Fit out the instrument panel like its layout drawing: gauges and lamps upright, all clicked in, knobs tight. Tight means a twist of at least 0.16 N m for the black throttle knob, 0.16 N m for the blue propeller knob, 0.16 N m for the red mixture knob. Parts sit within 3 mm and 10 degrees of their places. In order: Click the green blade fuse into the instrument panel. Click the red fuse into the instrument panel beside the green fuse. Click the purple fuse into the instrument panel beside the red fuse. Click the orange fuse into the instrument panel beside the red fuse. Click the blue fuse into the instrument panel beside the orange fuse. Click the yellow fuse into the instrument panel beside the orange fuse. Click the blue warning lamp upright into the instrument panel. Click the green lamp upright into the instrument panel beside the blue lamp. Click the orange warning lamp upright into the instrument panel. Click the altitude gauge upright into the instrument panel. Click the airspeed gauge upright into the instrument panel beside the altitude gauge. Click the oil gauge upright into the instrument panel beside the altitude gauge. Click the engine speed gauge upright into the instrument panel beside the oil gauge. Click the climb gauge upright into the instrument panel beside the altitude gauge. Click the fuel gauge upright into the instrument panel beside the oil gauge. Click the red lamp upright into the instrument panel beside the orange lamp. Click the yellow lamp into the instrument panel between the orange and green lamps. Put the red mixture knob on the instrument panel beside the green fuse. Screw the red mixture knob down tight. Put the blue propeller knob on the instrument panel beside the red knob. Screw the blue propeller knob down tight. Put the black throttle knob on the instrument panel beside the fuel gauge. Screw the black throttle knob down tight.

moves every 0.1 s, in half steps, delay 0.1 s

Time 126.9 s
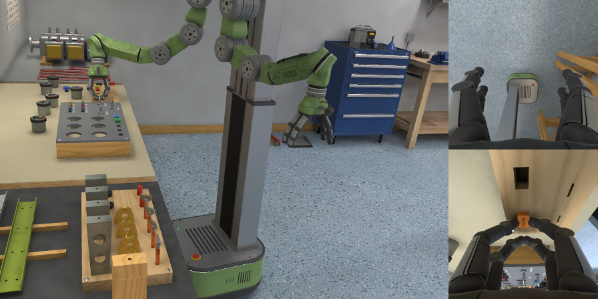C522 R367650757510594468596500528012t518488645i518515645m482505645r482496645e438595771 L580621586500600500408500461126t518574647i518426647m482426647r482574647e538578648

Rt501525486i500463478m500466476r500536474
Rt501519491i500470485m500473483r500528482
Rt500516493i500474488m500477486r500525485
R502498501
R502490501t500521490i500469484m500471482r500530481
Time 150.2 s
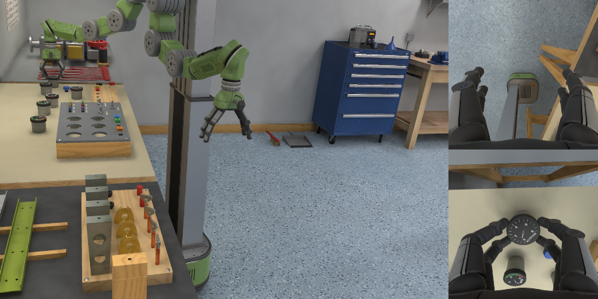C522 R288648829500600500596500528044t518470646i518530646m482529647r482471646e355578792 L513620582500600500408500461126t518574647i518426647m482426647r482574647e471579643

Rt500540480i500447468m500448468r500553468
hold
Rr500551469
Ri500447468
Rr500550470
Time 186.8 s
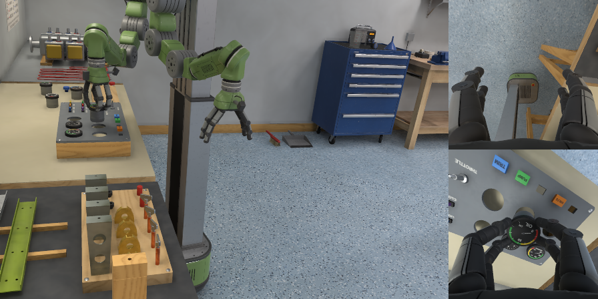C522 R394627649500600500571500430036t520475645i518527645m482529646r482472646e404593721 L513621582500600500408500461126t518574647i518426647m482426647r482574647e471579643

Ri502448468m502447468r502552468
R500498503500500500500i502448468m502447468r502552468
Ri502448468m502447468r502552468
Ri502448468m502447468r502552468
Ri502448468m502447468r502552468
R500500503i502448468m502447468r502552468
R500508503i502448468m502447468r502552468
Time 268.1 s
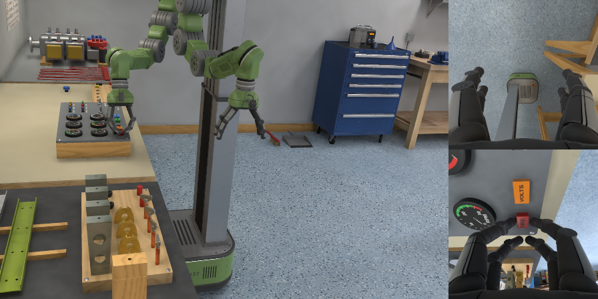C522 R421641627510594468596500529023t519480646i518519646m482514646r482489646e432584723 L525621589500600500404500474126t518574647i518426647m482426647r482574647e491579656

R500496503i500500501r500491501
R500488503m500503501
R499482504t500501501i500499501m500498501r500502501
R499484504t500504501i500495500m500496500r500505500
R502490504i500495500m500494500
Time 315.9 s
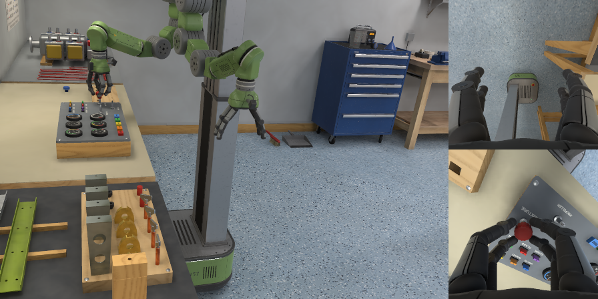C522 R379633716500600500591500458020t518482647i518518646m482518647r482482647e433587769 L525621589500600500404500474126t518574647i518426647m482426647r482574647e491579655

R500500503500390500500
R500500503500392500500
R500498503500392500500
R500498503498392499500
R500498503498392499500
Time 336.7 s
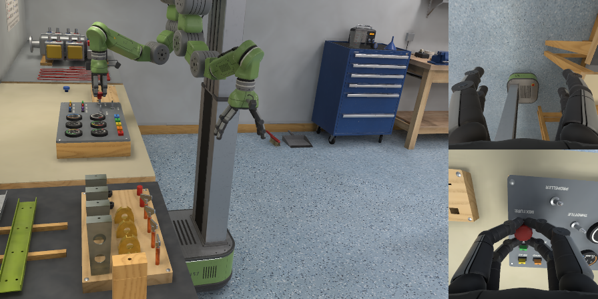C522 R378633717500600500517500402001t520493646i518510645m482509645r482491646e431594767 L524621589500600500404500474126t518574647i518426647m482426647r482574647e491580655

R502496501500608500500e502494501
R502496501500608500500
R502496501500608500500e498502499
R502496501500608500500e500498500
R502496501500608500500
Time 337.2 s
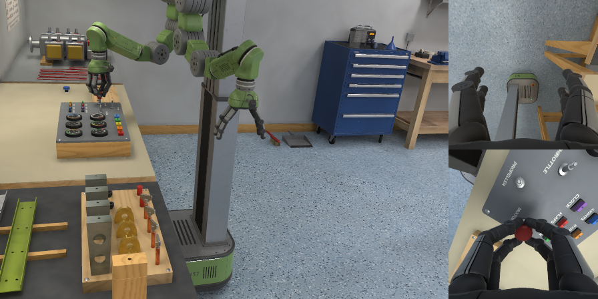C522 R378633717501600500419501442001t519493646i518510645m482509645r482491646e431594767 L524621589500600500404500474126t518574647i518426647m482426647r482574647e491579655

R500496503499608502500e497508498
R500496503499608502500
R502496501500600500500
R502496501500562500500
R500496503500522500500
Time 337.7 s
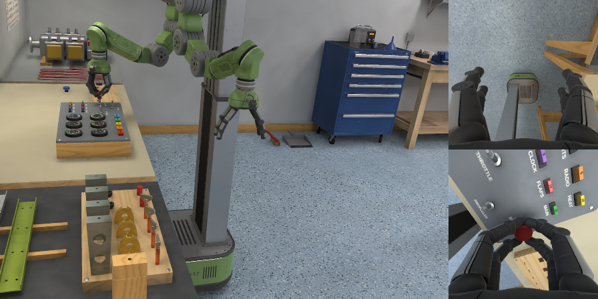C522 R378633716500600500401500515001t520493645i518510645m482509645r482491646e431597767 L524621589500600500404500474126t518574647i518426647m482426647r482574647e491579655

Rt499508497i500489495m500489495r500512495
Rt499506497i500491496m500491496r500509496
Ri500490496r500510496
R502498501t499502498i500494497m500495497r500506497
Rt499495500i500502500m500503500r500498499
Rt499490501i500507501m500508501r500492501
Rt499490501i500508501m500508501r500492501
Rt499492501i500508501m500507501r500492501
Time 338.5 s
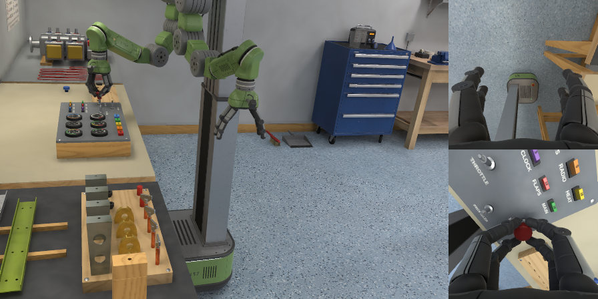C522 R378633716500600500401500517016t519484646i518515646m482516646r482485646e430597767 L525621589500600500404500474126t518574647i518426647m482426647r482574647e491579655

Rt500498500i500503500m500503500r500496500
Rr500499500
R499500504500494500500i500499500r500501500
R499500504500458500500
R500500503500420500500
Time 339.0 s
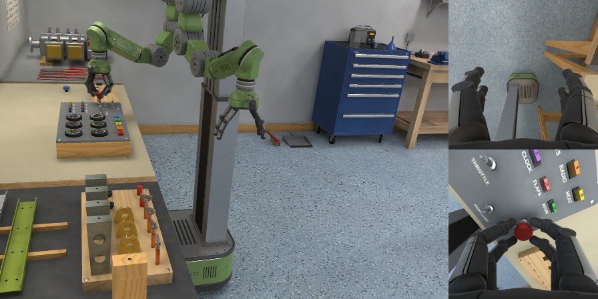C522 R378633716500600500401500511021t519481646i518518647m482519646r482481647e431596767 L525621589500600500404500474126t518574647i518426647m482426647r482574647e491579655

R502500501500402500500
R502500501500398500500
R500498503498398499500
R500498503498400499500m500499500
R500498503500400500500
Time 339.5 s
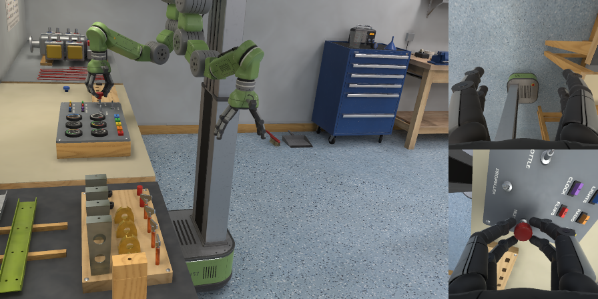C522 R378633716500600500432501427021t519481646i518518647m482519646r482482647e431593768 L525621589500600500404500474126t518574647i518426647m482426647r482574647e491579655

R500500503500400500500
R500500503500400500500
R500500503500400500500
R502498501498398499500
R502498501498398499500
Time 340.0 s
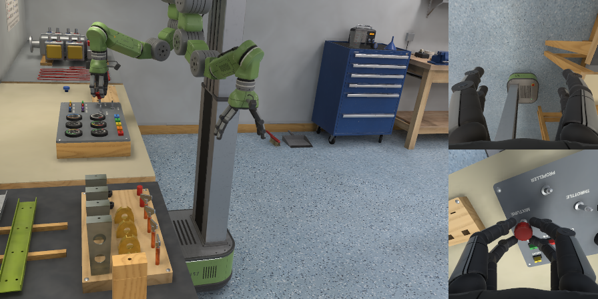C522 R378633716500600501520501402021t519481646i518518647m482518646r482482647e432589768 L525621589500600500404500474126t518574647i518426647m482426647r482574647e491579655

R500498503499400502500
R500500503499400502500
R500500503500400500500
R500500503500400500500
R500498503500398500500
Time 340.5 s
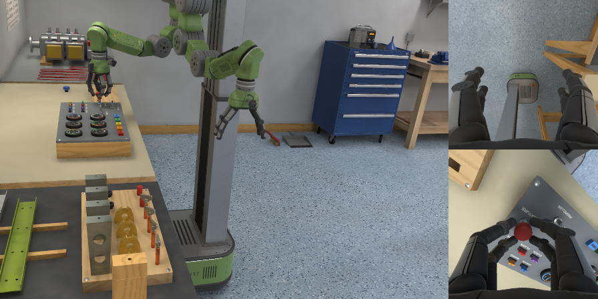C522 R378633717500600500591500460021t519481646i518518647m482518646r482482647e433585769 L525621589500600500404500474126t518574647i518426647m482426647r482574647e491579655

R502498501500400500500
R502498501500400500500
R500500503500400500500
R500500503500400500500
R500498503500406500500
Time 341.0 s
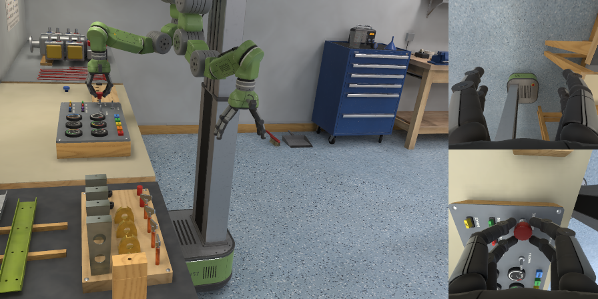C522 R378633716500600501586499551021t519481646i518518647m482518646r482482647e433581769 L525621589500600500404500474126t518574647i518426647m482426647r482574647e491579655

R500498503498440499500e503484502 Le500502500
R500500503
hold
Rt500502500i500497500m500498500r500503500
Rt500505500i500495500m500496500r500505500
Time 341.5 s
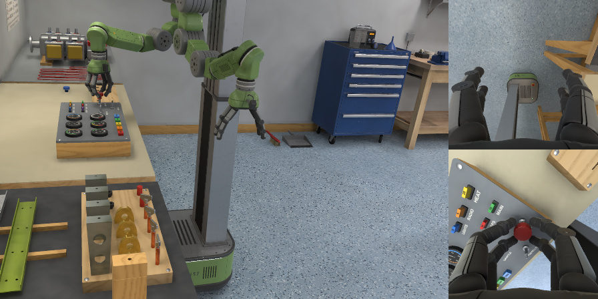C522 R379633717501600500562499578020t519482646i518518647m482518646r482482647e433579770 L525621589500600500404500474126t518574647i518426647m482426647r482574647e491580655

Ri500495500m500496500r500505500
Rt500505500i500495500m500496500r500505500
Rt500504500i500495500m500496500r500505500
Rt500505500i500499500m500496500r500501500
Rt500501500i500498499m500499500r500502499
Rt500504498i500491496m500494497r500509496
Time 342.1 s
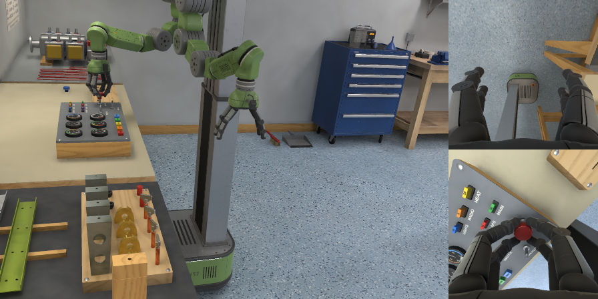C522 R378633716501600500563500578008t519488647i518513647m482512647r482487647e433579770 L525621589500600500404500474126t518574647i518426647m482426647r482574647e491580655

Rt500508495i500485493m500487494r500515493
Rt500511495i500482492m500484493r500518492
R502498501499506502500i500484493m500486494
R500498503499542502500t499509496
R500498503500578500500t499509496i500484493m500487494
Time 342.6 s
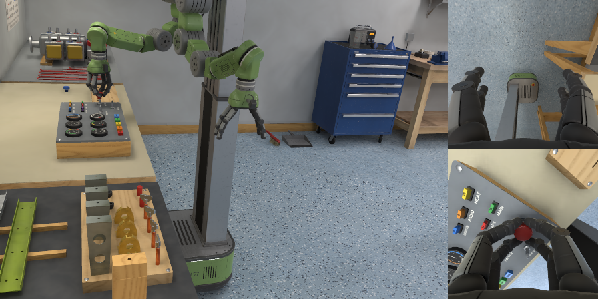C522 R379634717500600500572500569002t520492645i518509646m482509645r482491646e434580770 L525621589500600500404500474126t518574647i518426647m482426647r482574647e491580655

R499498502500596500500
R499498502500600500500
R500498503500600500500
R500498503500600500500
R500498503500600500500
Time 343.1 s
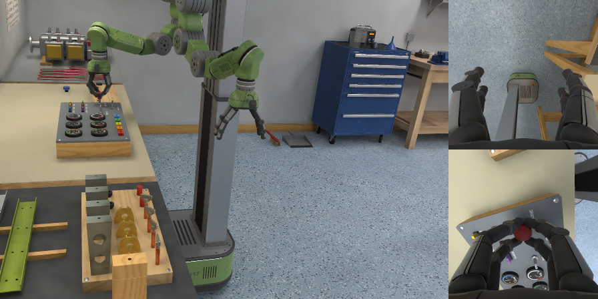C522 R379634716500600500597500474001t519492645i518509646m482509645r482491646e433585769 L525621589500600500404500474126t518574647i518426647m482426647r482574647e492580655

R500498503500600500500
R500498503500598500500
R500498503500598500500
R500498503500600500500
R500498503500600500500
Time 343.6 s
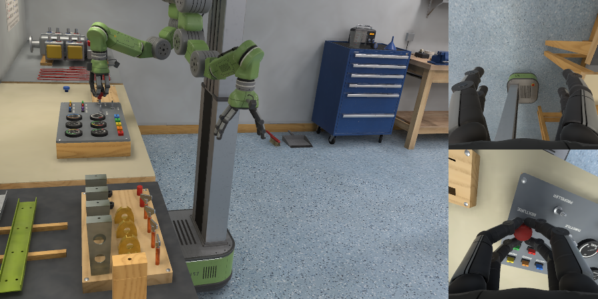C522 R378634716500600500536500407001t519492645i518509646m482509645r482491646e432590768 L525621589500600500404500474126t518574647i518426647m482426647r482574647e491580655

R500498503500600500500e495508496
R500498503500600500500
R502498504500598500500
R502498504500592500500
R500498503500558500500
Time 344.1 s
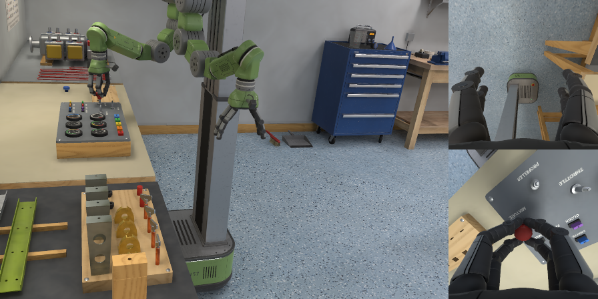C522 R378634716500600500456500410000t519492645i518508646m482509645r482493645e432593768 L524621589500600500404500474126t518574647i518426647m482426647r482574647e491580655

hold
R502498504500504500500
hold
Rm500487494
Rt499504498i500492496m500492497r500508496
Rt499496500i500502499m500502500r500497500
Rt499491501i500509501m500508501r500490501
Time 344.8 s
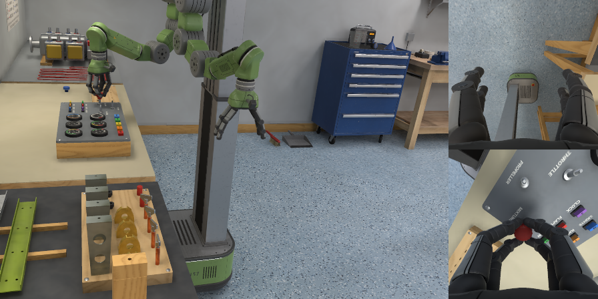C522 R378634716500600500449501414002t519491645i518508645m482510645r482492645e431593768 L525621589500600500404500474126t518574647i518426647m482426647r482574647e491580655

Rt499491501i500511501m500509501r500489501
R502500501t499492502i500511502m500509502r500489502
Rt500497501m500505501r500494501
Rt500500501i500501500m500501500r500499500
R500498503t500501500m500499500
Ri500498500
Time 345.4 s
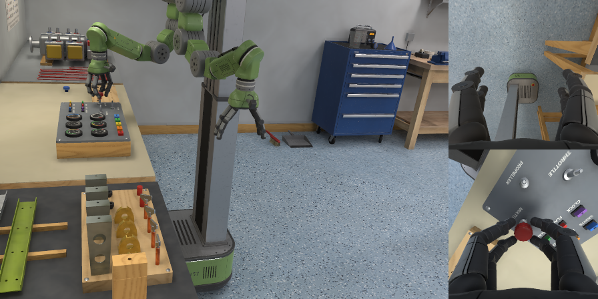C522 R379634716500600501448501415022t518481647i518519647m482519647r482481647e431593767 L525621589500600500404500474126t518574647i518426647m482426647r482574647e491580655

R500496503r500501500
R500490503i500499500
R500482503
R498474506t500498500i500502500m500502500r500498500
R485474521500494500500t500492500i500508500m500508500r500492500
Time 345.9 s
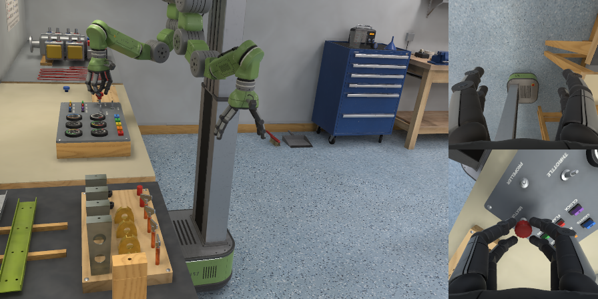C522 R378629717500600500449500414023t518480647i518519647m482519647r482481647e431591767 L525621589500600500404500474126t518574647i518426647m482426647r482574647e491580655

R468478541500486500500t500491500i500509500m500509500r500491500
R455486562500482500500
R447492573500478500500
R444496580500474500500
R443498585500474500500
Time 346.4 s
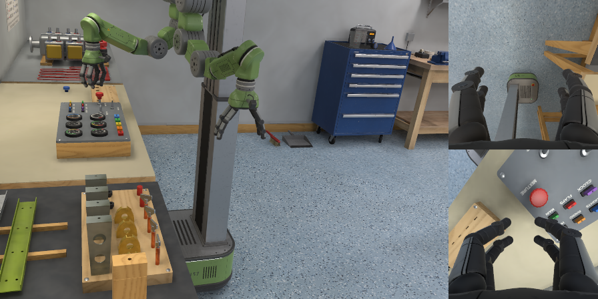C522 R366627733501600500464500407039t518472647i518527647m482527647r482473647e428588771 L525621589500600500404500474126t518574647i518426647m482426647r482574647e492580655

R442498587502474501500
R441498585502474501500
R442498584502474501500
R442500587502474501500
R442500587500474503500
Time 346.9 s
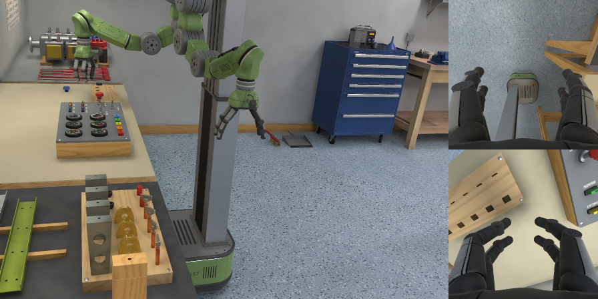C522 R350626756501600500489500401039t518472647i518527647m482527647r482473647e421584775 L525621589500600500404500474126t518574647i518426647m482426647r482574647e492580655

R442500587500474503500
R442498587502474501500
R442498587502474501500
R442500587502474501500
R442500587500474503500
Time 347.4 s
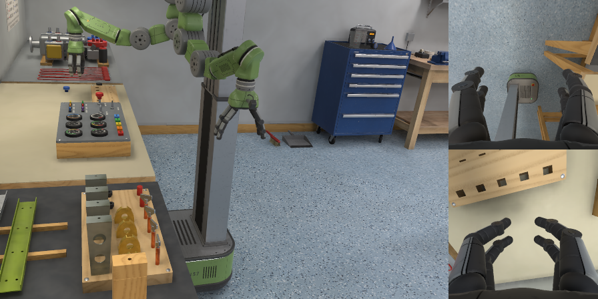C522 R334627779501600500514500401039t518472647i518527647m482527647r482473647e409580781 L525621589500600500404500474126t518574647i518426647m482426647r482574647e492580655

R441498585500474503500
R442500584502474501500
R443510585502474501500
R444520583500474503500
R449538574500474503500
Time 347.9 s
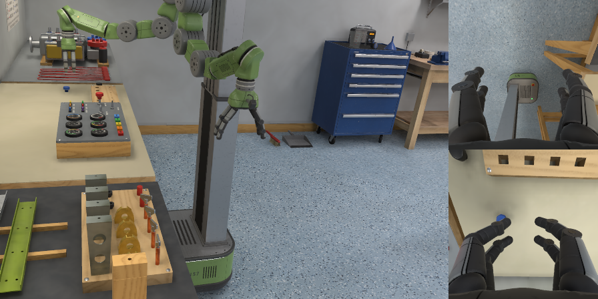C522 R317630804501600500540499408039t518472647i518527647m482527647r482473647e393574791 L524621589500600500404500474126t518574647i518426647m482426647r482574647e492579655

R456554564500474503500
R470562545500478503500
R485560524500482503500
R494548508502488504500
R499532502502494504500
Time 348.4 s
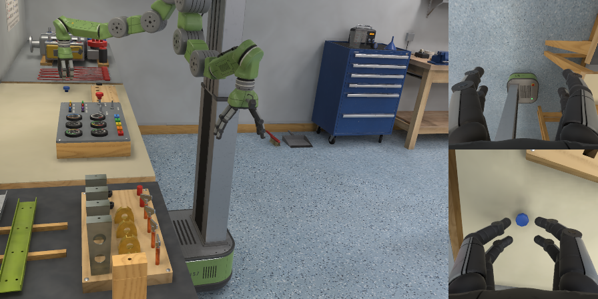C522 R311644813501600500555499416039t518472647i518527647m482527647r482473647e385573796 L524620589500600500404500474126t518574647i518426647m482426647r482574647e492579655

R501518498
R501510498
R501506498
hold
R502502501
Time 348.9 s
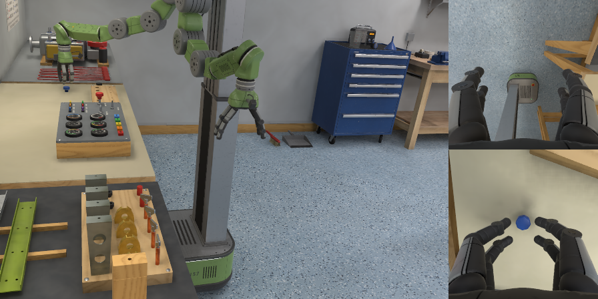C522 R311647813500600500555500417039t518472647i518527647m482527647r482473647e385574796 L524621589500600500404500474126t518574647i518426647m482426647r482574647e492580655

R502500501
hold
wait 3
R503498500
hold
hold
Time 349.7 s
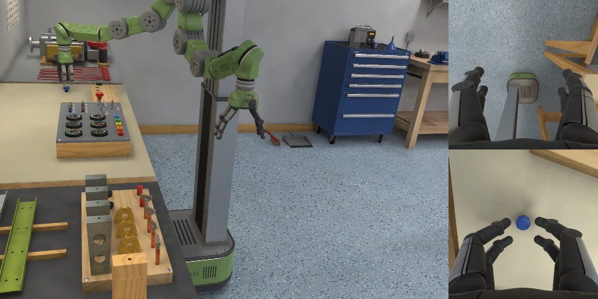C522 R311647813500600500555500417039t518472647i518527647m482527647r482473647e385574796 L524621589500600500404500474126t518574647i518426647m482426647r482574647e492580655

hold
R502512501t500506500i500494500m500495500r500505500
R502526501
R502526501t500505500m500495500r500505500
R502518501t500503499i500496499m500496499r500504499
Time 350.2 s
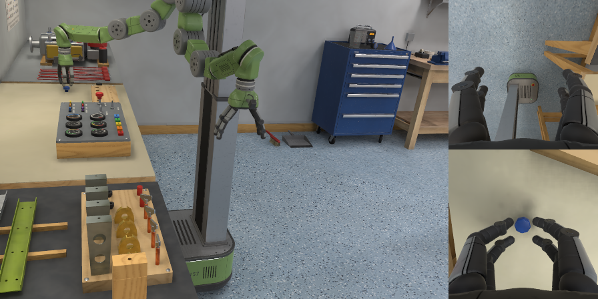C522 R311652812500600500555500417028t518478647i518522647m482523647r482477647e385575796 L524621589500600500404500474126t518574647i518426647m482426647r482574647e492580655

R502518501t500501500i500499500m500498500r500502500
R504520501
R504514501
R500508503
hold
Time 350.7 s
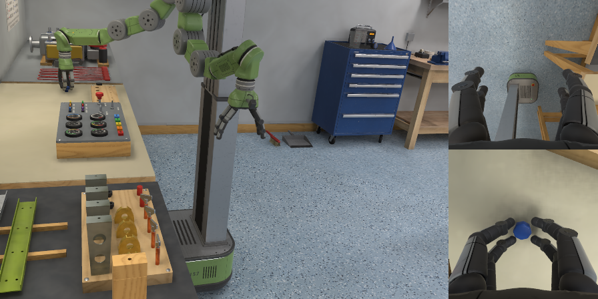C522 R311656813500600500555500417026t518479647i518521647m482521647r482479647e384575796 L524621589500600500404500474126t518574647i518426647m482426647r482574647e492580655

hold
Re500486500
Rt500506500i500494500m500495500r500505500
R503500500
Rt500506500i500494500m500495500r500505500
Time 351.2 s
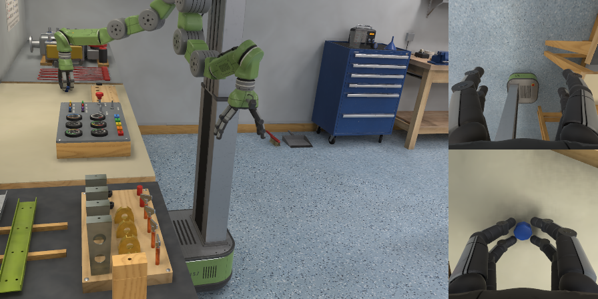C522 R311656813500600500555500417018t518484647i518517647m482518647r482482647e384574796 L524621589500600500404500474126t518574647i518426647m482426647r482574647e492580655

Rt500506500i500494500m500495500r500505500
Rt500506500i500494500m500495500r500505500
Rt500506500i500494500m500495500r500505500
Rt500500499i500499500m500499500r500505500
Rt500504498i500494498m500494498r500505498
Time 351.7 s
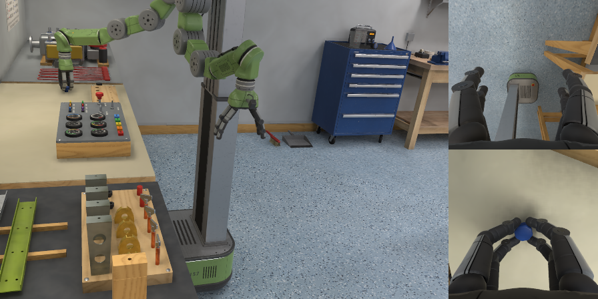C522 R311656813500600500555500417007t518489647i518512648m482514647r482488647e384574796 L524621589500600500404500474126t518574647i518426647m482426647r482574647e492580655

Rt500508496i500488494m500488494r500510495
Rt500513494i500483491m500482491r500516492
Rt500511495
Rm500485494
Ri500487494
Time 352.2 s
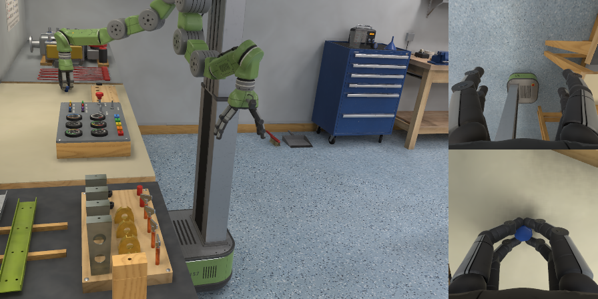C522 R311656813500600500555500417000t519494645i518507645m482511645r482489646e384574796 L524621589500600500404500474126t518574647i518426647m482426647r482574647e492580655

hold
hold
R502490501
R502480501499498502500
R503464500499490502500
